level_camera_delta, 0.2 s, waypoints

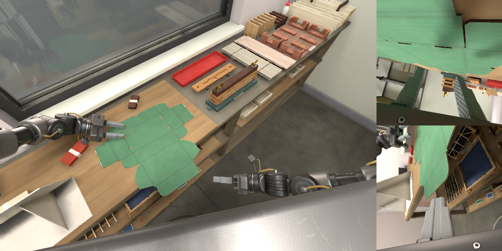R 110 680 207, -92 36 18, 40 85 34, 0. L -306 670 425, 85 50 18, -21 0 98, 46. Base. Head -11 56. Camera 736, 0 83 56, 100 0 0

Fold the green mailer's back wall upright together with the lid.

R486531501 L499522500 B500500500
